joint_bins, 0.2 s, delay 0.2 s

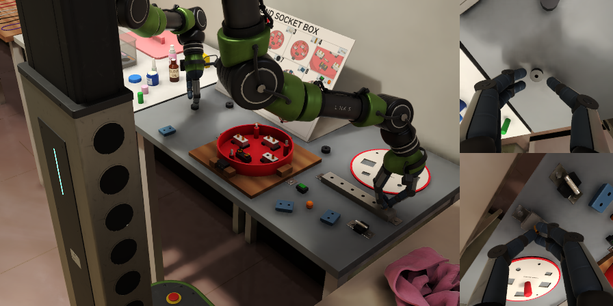R joints 20 0 73 -16 -46 -148, 442 -370 39, -11 11 -99, -71 69 16, 0, tips 0 -8 145, 12 8 147, -12 3 145. L joints 24 3 70 21 -102 36, 393 324 39, 3 6 -100, -49 -87 -7, 33, tips 0 26 146, 12 -24 147, -12 -24 147. Torso joints 816. Base. Camera -493 -922 836, 53 65 -55, 77 -63 1

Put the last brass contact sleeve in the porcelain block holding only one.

109 115 152 120 112 147 0 128 128 128 128 128 128 128 128 128 128 128 128 128 128 128 66 128 128 128 128 128 128 128 128 128 128 128 128 128
